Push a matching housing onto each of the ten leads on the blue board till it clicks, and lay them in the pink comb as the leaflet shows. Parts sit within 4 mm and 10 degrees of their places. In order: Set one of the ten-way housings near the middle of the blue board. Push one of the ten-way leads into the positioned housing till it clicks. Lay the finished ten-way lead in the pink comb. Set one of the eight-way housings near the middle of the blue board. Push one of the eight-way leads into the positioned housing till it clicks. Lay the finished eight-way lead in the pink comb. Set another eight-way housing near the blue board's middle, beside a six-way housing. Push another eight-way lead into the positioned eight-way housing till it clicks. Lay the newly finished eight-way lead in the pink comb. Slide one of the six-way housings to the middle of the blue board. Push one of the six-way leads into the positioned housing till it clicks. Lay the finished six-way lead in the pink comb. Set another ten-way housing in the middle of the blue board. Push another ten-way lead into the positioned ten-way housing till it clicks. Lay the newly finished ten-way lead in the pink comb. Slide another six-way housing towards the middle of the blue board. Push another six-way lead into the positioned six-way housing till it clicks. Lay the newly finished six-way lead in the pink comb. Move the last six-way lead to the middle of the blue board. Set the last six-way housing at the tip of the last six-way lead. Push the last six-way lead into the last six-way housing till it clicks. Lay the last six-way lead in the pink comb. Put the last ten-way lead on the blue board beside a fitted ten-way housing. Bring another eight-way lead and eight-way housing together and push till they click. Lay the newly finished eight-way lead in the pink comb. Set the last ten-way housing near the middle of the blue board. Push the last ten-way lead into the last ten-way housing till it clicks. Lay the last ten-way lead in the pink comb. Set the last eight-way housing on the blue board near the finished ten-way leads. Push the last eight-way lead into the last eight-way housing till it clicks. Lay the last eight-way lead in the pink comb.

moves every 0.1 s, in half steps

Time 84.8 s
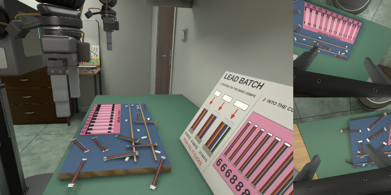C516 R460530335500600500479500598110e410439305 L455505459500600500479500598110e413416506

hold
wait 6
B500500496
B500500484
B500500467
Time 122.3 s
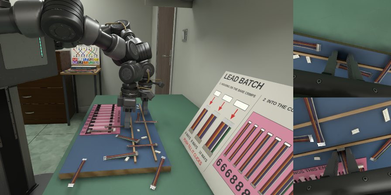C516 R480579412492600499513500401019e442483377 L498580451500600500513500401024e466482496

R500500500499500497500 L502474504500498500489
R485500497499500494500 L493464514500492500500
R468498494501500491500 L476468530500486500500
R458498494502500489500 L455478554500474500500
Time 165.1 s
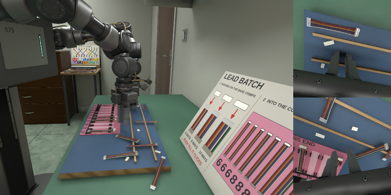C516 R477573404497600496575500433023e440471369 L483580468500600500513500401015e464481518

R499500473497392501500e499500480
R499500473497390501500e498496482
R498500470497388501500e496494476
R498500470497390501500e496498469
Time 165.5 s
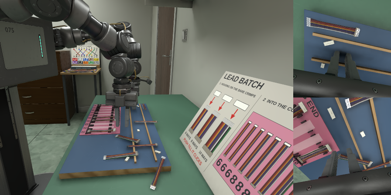C516 R477573399500600493600500502023e440470365 L483580468500600500513500401015e464481518

R498500470497390498500e495492468
R500500471497392498500e491482473
R499502473498396499500
R499504480498416499500
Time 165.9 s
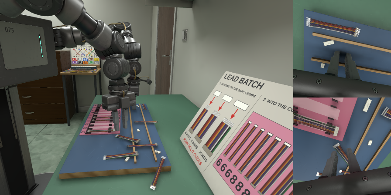C516 R477573393506600494573500569023e438468360 L483580467500600500513500401015e464481518

R498504484498442499500
R501502491500468500500
hold
R500500500500498500500
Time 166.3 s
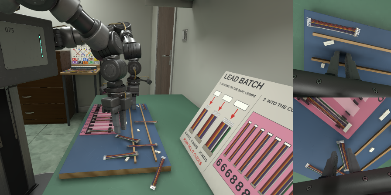C516 R477574391508600496551500586023e437466358 L483580467500600500513500401015e464481518

hold
hold
R496514502500502500500
R496526502
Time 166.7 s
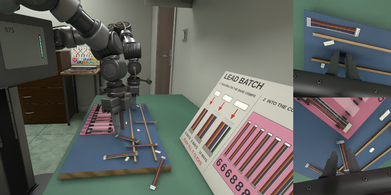C516 R477574391508600495551500586023e438466358 L483580468500600500513500401015e464481518

R496532502500502500500
R500526500
R498518499
R500510500
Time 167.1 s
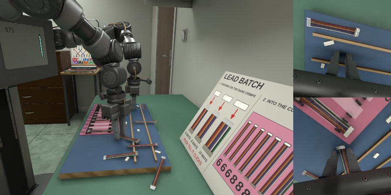C516 R476580391508600495552500585023e439471358 L483580468500600500513500401015e464481518

hold
R500502500500500500477
hold
hold
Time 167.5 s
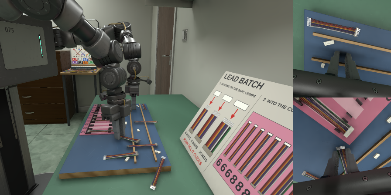C516 R476580391508600495552500585018e439471359 L483580468500600500513500401015e464481518

hold
R500500500
R500490500
R499478502500502500500
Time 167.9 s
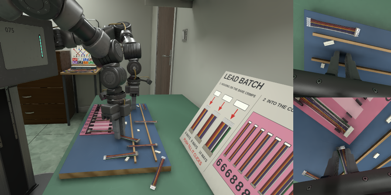C516 R476579391508600495552500585017e439471358 L483580467500600500513500401015e464481518

R497468508500516500500
R496468514500536500500
R493476526502566501500
R493484536502588501500
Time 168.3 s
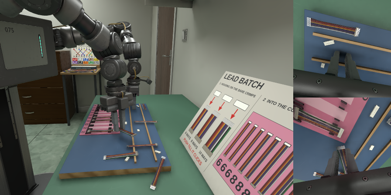C516 R475574394507600494570500571017e438468359 L483580468500600500513500401015e464481518

R492492542503602502500
R489496543503604502500
R489500543503608502500
R489500543502606501500
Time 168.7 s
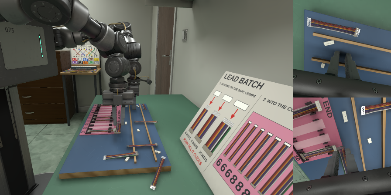C516 R473573403500600494600500499017e440473364 L483580468500600500513500401015e464481518

R489500543503606499500
R489500543501604498500
R490500541503604499500
R490502544501606498500e503512521
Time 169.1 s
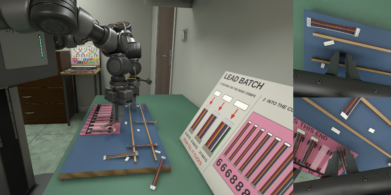C516 R471573411497600497575500433017e442479367 L483580468500600500513500401015e464481518

R489506543502606497500e503510521
R490510541502600497500e504520517
R491518532501582498500e503524509
R495526523501560498500e502514516
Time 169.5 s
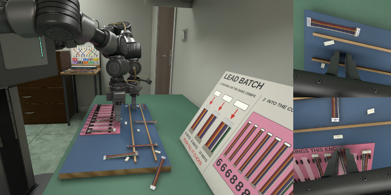C516 R470575418497600499527500404017e442483371 L483580468500600500513500401015e464481518

R498524511501532498500e501506510
R499518504
R500512500
R500508500500500500514
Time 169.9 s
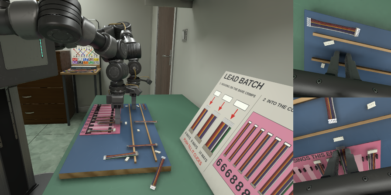C516 R470579420497600500513500401017e442484372 L483580468500600500513500401015e464481518

R498506499499500502506
hold
hold
R500500500501500498500
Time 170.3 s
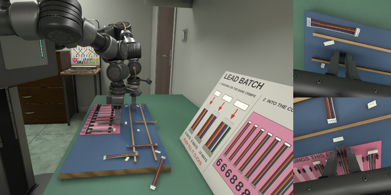C516 R469579420497600500513500401023e442485372 L483580468500600500513500401015e464481518

R500500500501500496500
R500502500502500494500
R500502500501500496500
R500502500499500497477
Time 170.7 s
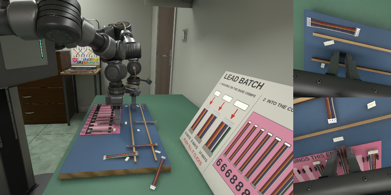C516 R469580420500600500513500401023e442485371 L483580468500600500513500401015e464481518

hold
hold
hold
R501502498501500503500
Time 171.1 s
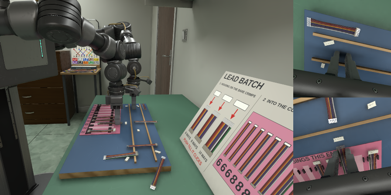C516 R469580420500600500513500401017e442485371 L483580468500600500513500401015e464481518

R503500499498500511500
R506500499498500518500
R504500501497500515500
hold
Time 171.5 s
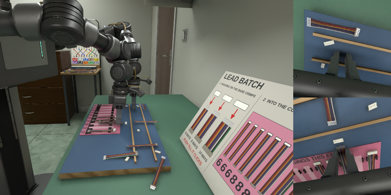C516 R470579420491600498513500401017e443485375 L483580468500600500513500401015e464481518

R500500500
hold
hold
hold
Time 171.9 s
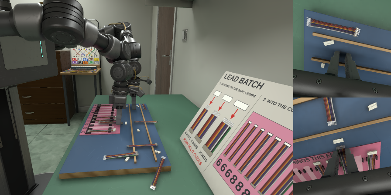C516 R470579420491600498513500401017e443485376 L483580468500600500513500401015e464481518

hold
hold
hold
hold
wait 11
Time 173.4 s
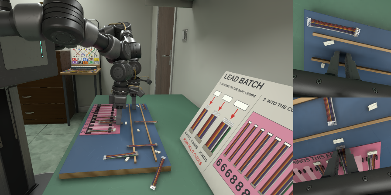C516 R470579420491600498513500401017e443485376 L483580468500600500513500401015e464481518

hold
hold
hold
hold
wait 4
